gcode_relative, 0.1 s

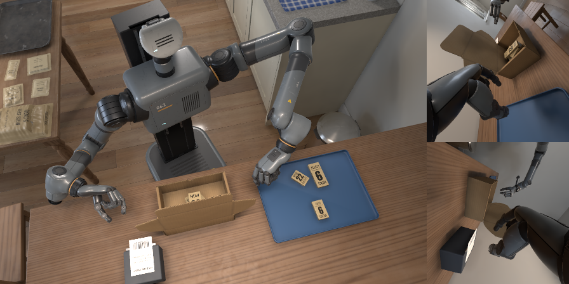R 379 -366 147, 94 3 -34, 2 99 15, 20, tips 17 22 124, 26 71 125, 6 44 75, -13 40 67. L 522 141 135, 38 -12 -92, -3 99 -14, 34, tips 17 -12 123, 27 -80 125, 6 -44 75, -13 -40 66. Base. Camera 786 -188 1147, -43 21 -88, 48 87 -3

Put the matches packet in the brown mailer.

T1 G91 G1 X0.0 Y0.0 Z0.0 A0.0 B0.0 C0.0 S19.2
T2 G91 G1 X3.6 Y18.9 Z-7.5 A0.4 B-0.4 C2.7 S33.4
